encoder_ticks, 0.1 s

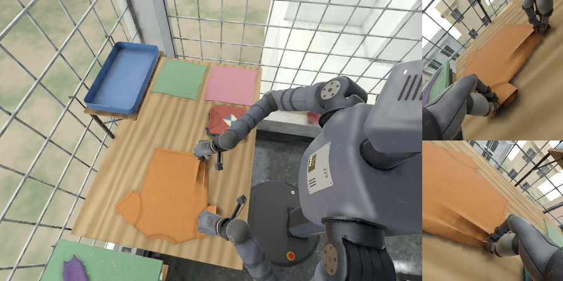R joints 31 30 -56 113 13 -84 58, 490 -96 19, -2 0 -100, 100 2 -2, 0, tips 14 39 125, 20 51 126, 5 51 125, -13 47 122, -28 49 110. L joints 1 32 -28 132 11 -82 32, 406 160 30, -1 0 -100, -98 17 1, 0, tips 14 -38 125, 21 -51 126, 5 -50 125, -12 -47 122, -27 -49 110. Torso joints 704. Base. Camera 364 259 934, 11 -44 -89, -98 -20 -2
2404,2389,1412,3331,2195,1088,2708,0,14,39,125,20,51,126,5,51,125,-13,47,122,-28,49,110,2061,2410,1731,3546,2178,1110,2412,0,14,-38,125,21,-51,126,5,-50,125,-12,-47,122,-27,-49,110,704,0,0,2048

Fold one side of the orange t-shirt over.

2413,2383,1417,3327,2215,1074,2700,0,20,76,106,19,31,117,5,42,121,-12,48,122,-28,49,110,2093,2399,1733,3548,2193,1065,2412,0,20,-76,106,19,-30,116,5,-42,121,-12,-47,122,-27,-49,110,704,0,0,2048
